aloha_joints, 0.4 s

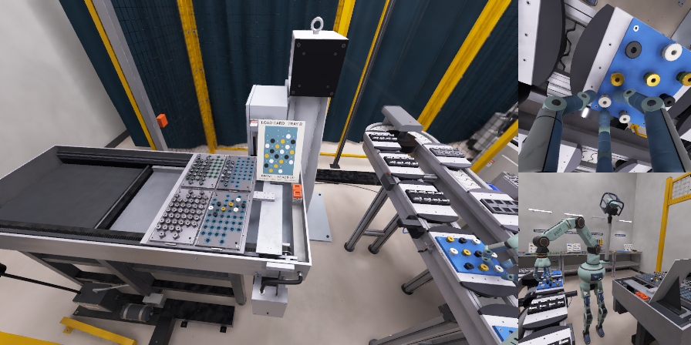R joints 59 40 81 6 56 -52, 297 -500 44, 0 0 -100, 98 -18 0, 29, tips 0 -23 147, 19 12 146, -20 11 146. Torso joints 302. Base. Camera 54 212 626, 75 1 -66, 2 -100 0
[1.026, 0.700, 1.420, 0.110, 0.971, -0.907, 0.21, 0.000, -0.023, 0.147, 0.019, 0.012, 0.146, -0.020, 0.011, 0.146, 0.302, 0.000, 0.000, 0.000]

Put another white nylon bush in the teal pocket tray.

[1.026, 0.703, 1.422, 0.110, 0.966, -0.907, 0.15, 0.000, -0.018, 0.147, 0.016, 0.010, 0.147, -0.017, 0.009, 0.147, 0.302, 0.000, 0.000, 0.000]
